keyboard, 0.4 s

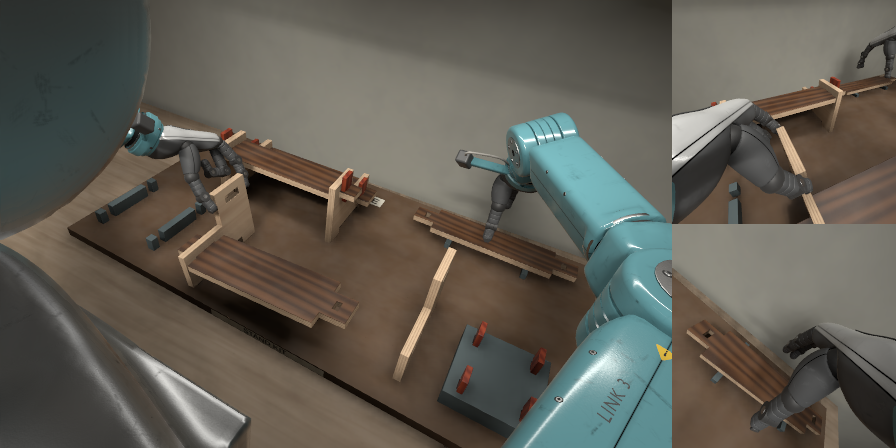R 314 441 557, 0 100 -1, 48 0 88, 96, tips 16 -8 124, 21 102 125, 4 103 125. L -145 424 558, 53 80 -29, -48 0 -88, 46, tips 16 -4 125, 16 -84 125, 7 -45 62. Camera 547, 5 65 76, 100 -8 0

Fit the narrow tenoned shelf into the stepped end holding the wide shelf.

R> d16 f15 w7 x1 L> x15
